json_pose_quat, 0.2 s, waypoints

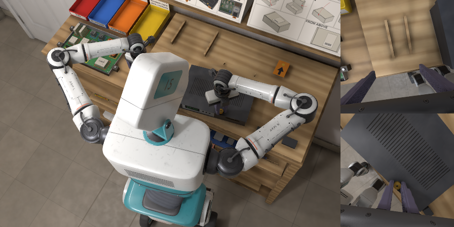R 365 -151 85, 0 0 -100, 54 -84 0, 21. L 444 224 106, 0 0 -100, -26 -97 0, 128. Base. Camera -311 -257 1448, 40 21 -89, 28 -95 -10
{"right": {"position": [0.365, -0.151, 0.085], "rotation": [0.000, -0.959, -0.282, 0.000], "gripper": 0.021}, "left": {"position": [0.444, 0.224, 0.106], "rotation": [0.001, -0.991, 0.132, -0.002], "gripper": 0.128}, "base": [0.000, 0.000, 0.000]}

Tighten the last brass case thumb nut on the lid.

{"right": {"rotation": [0.000, -0.998, -0.059, 0.000], "gripper": 0.016}}
